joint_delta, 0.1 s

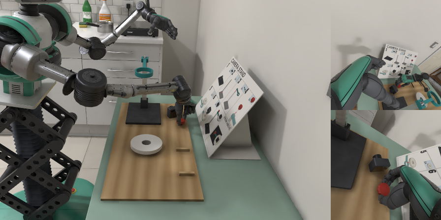R joints 76 20 -72 50 96 -60 -50, 636 -58 32, -1 0 -100, 34 94 0, 31, tips 15 25 124, 24 70 125, 6 70 125, -10 41 61, -21 40 55. L joints 45 41 6 94 87 -83 40, 555 264 330, -2 -89 -46, -100 0 5, 96, tips 15 12 123, 21 -106 124, 4 -106 125, -13 -107 122, -28 -104 102. Torso joints 239. Base. Camera 508 -1166 622, 5 90 -44, 100 -3 5

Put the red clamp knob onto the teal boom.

R528511492519520478511485t501514497i499493499m500493497r500500497l500501498 L500500501501500500500500 B500500500
